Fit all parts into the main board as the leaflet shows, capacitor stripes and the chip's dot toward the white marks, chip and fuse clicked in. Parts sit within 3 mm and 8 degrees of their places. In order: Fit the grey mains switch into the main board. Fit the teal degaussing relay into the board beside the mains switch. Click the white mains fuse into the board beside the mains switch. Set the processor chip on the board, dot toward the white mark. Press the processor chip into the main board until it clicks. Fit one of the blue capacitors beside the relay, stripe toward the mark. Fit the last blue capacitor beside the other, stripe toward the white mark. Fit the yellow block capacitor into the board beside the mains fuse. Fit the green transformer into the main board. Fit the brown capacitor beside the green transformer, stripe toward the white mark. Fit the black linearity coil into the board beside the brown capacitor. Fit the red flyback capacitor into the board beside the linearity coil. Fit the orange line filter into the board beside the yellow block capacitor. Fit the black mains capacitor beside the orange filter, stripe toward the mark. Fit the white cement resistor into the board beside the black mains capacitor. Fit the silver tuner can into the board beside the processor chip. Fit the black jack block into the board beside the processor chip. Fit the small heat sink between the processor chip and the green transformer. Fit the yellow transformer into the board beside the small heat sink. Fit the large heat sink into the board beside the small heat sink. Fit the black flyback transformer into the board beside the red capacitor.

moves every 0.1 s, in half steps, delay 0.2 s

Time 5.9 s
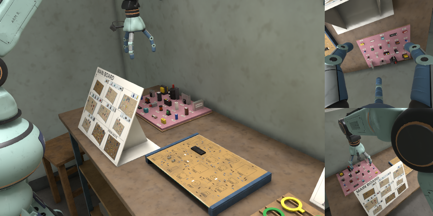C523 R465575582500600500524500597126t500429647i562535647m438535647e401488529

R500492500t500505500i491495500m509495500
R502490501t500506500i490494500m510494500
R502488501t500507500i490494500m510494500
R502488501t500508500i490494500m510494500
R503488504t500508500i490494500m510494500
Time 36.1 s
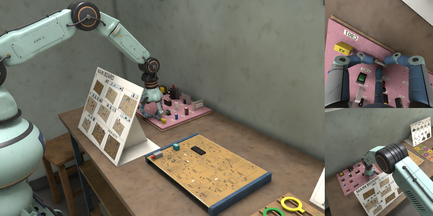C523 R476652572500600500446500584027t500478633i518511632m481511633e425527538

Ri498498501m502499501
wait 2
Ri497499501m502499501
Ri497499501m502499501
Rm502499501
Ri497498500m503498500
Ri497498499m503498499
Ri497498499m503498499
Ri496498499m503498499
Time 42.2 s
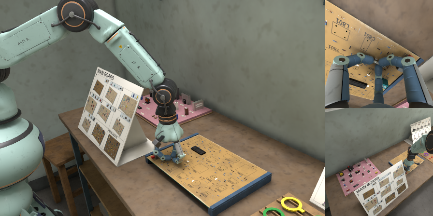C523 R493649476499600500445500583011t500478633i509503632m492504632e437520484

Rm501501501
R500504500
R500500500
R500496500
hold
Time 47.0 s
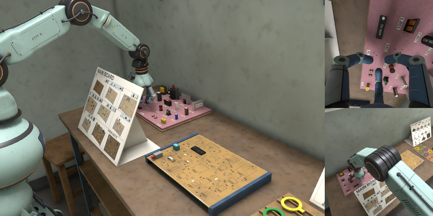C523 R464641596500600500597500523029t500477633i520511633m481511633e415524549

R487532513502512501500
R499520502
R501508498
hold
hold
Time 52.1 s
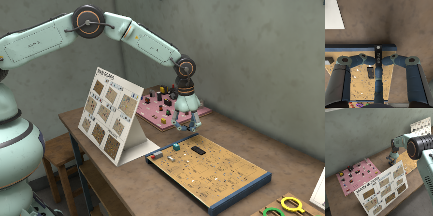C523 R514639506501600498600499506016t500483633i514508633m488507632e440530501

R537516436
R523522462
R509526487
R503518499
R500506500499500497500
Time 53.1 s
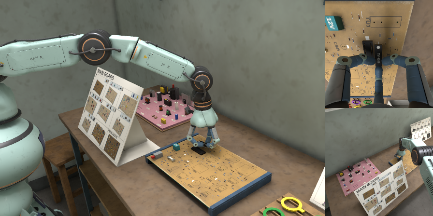C523 R525645487503600496600498506016t500483633i514508633m488507632e444547490

R479506485506502505500
R475506483508502506500
R480504486506502505500
R488504492
R496500498501500503500
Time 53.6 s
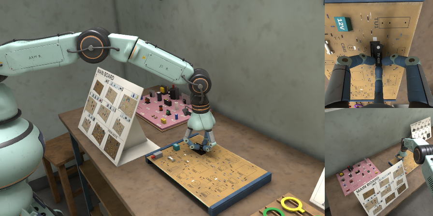C523 R521646484499600500600501505016t500483633i514508633m488507632e443545488

hold
hold
R500504500t500503498i497496497m500500501
R500508500
R500508500
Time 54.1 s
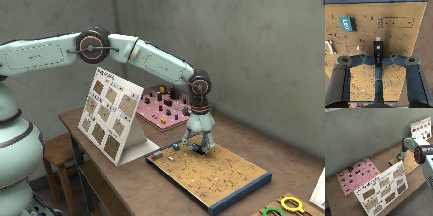C523 R520646484497600501600503505016t500483633i514508633m488507632e443545487

R500506500
hold
hold
hold
Rt500502499i499498499
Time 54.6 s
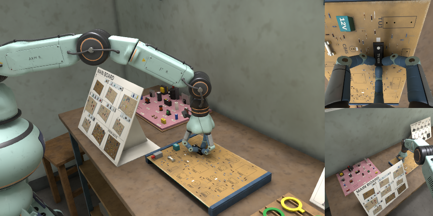C523 R520648484497600501600503505016t500483633i514508633m487507633e444546487

Rt500499500i499500500
R500498500t500498500i502501500m498501500
Rt500495500i504502500m496502500
Rt500496500i505503500m495503500
Ri504502500m495503500
R500492500m497502500
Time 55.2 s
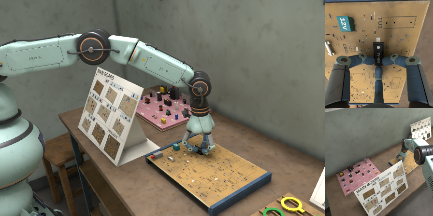C523 R520647484497600501600503505020t500481633i515509633m486508633e443546487

R500484500
R500488500
R500496500
hold
hold
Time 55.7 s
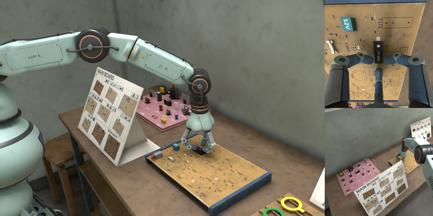C523 R520645484497600501600502505028t500478633i519511633m481511633e443544487

R495502506t500506500i496497500m505497500
R491502513
R489502517i496497500
R490502515t500504500i495497500m505497499
R493502510t500503500i495498500m505497499
R496500503t500504500i495498500m505497500
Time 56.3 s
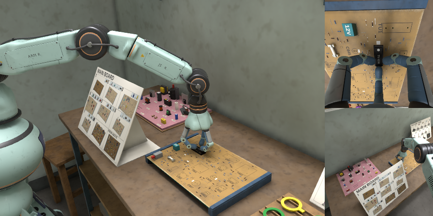C523 R518645486497600501600503505018t500483633i515509633m485508633e443542488

Rt500504500i495497500m504498500
Rt500504500i495497500m504498500
Rt500505500i495497500m505497500
Rt500505500i495497500
Rt500505500m504498500
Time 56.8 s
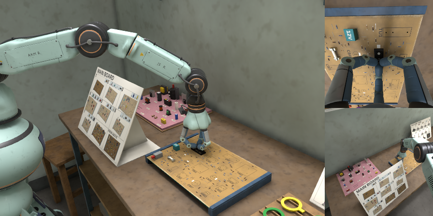C523 R517646487497600501600503505005t500489633i508505633m492505633e443541489

Rt500502499i497498498m503498498
Rt500503497i495497496m505497496
R500502500t500504497i494497496m506497496
R500506500
R500508500
R500508500t500503498
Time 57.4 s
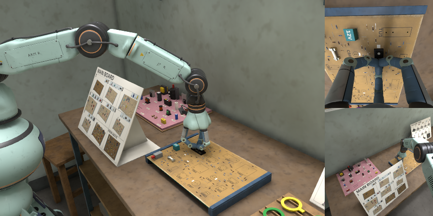C523 R517646487497600501600503505000t500492633i506503634m494503634e443541489

R500508500
R500512500
R500514500i495497497m505497497
R500516500m504498497
R498520499
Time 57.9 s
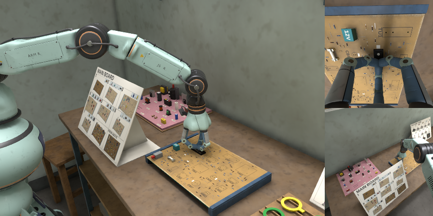C523 R518647487498600501600502505000t500492633i506503633m494503633e443542489

R498522499i496498497
Ri494498497m506498497
Rt500504498i494497496m507497496
R498514499i493497497m507497497
R497508501t500505499
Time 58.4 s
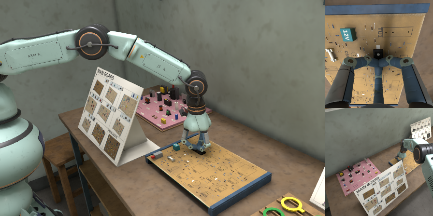C523 R518647487498600501600502505000t500493632i506503632m494503632e443542489

R497504501
R498500499
R500496500t500504498
R500496500i493496495
Rt500503498i494496496m506497496
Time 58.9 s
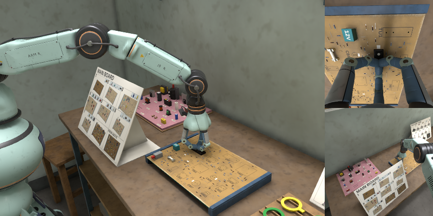C523 R518647487497600501600502505000t500493633i506504634m494504634e443542489

Ri495497496m505497497
Rt500502498
Rm504497497
R500488500i496497496
R500472500
R500464500
R498468499m504498497
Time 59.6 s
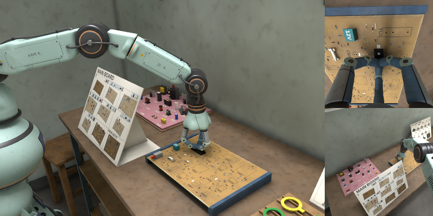C523 R518645487497600501600503505000t500492633i506503634m494503634e443541489

R498480499
Rt500502498
hold
hold
Rt500501500i498498498m502499499
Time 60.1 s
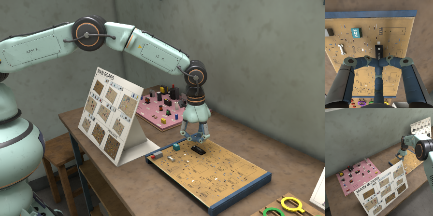C523 R517639487497600501600503505000t500492633i506503634m494503633e442535489

Rt500490507i509505508m491505508
Rt500464518i534519518m466520518
Rt500437515i555532515m444532515
Rt500445508i550529507m449530507
Rt500463498i537522496m463522496
Rt500481496m482511495
Rt500490497
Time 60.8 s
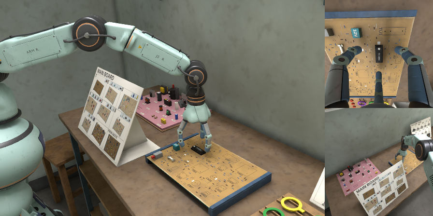C523 R518639487497600501600503505108t500437651i553530652m447530652e442536489

hold
R499498502t500509499i493496499m508496499
R499494506t500513500i490495500m510494500
R497492514t500513499i491495499m509495499
R495492524t500508499i491495499m508495499
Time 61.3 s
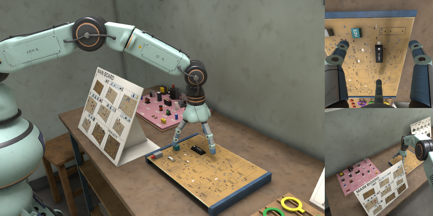C523 R517639487497600501600503505142t500420647i569540647m431540647e442535489

R492492534t500506500i491495500m509495500
R490492542t500504500i490494500m510494500
R490494546t500505500i490494500m510494500
R491496549t500506500i490494500m510494500
R491498549t500507500i490494500m510494500
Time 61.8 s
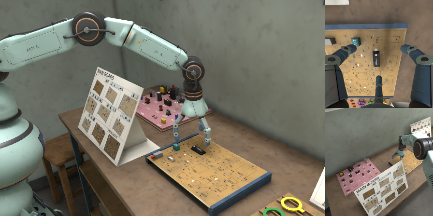C523 R516637494497600501600503505109t500436647i554531647m446531647e441532493

R488498550t500508500i490494500m510494500
R488498550499500497500t500508500i490494500m510494500
R488498550t500509500i490494500m510494500
R491498549t500508500i489494500m511494500
R489500548t500511500i489494500m511494500
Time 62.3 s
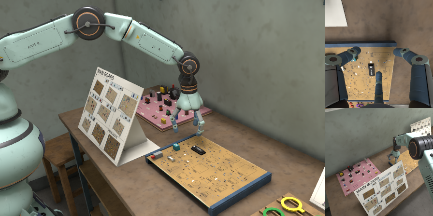C523 R513636508498600501600502505080t500446647i539522647m461522647e439529500

R489500548t500512500i489494500m511494500
R488500550t500512500i490494500m510494500
R489500548t500512500i495497500m505497500
R491500549t500512500i496498500m504498500
R491500549t500506500i498499499m502499499
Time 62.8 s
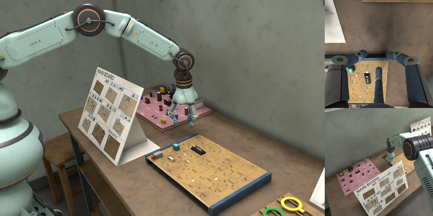C523 R510636521499600500600501505046t500463647i524514647m476514647e438527508

R490500551t500503499i493496498m507496498
R488500550t500502500i499500500m501499500
R488500550t500504499i496498499m504498499
R489502548t500501501i502501501m498501501
R489502548t500501500i499500500m501500500
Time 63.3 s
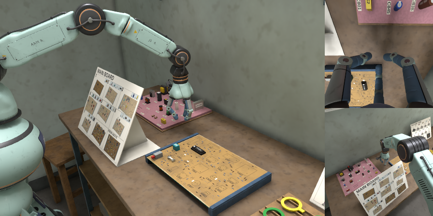C523 R507635535499600500600501505029t500473646i517510646m483510646e436528515

R491502549501502498500t500502501i503501501m498501501
R490502551
R489502548500500500500t500502500m498501500
R489502548i501501500
R490504546
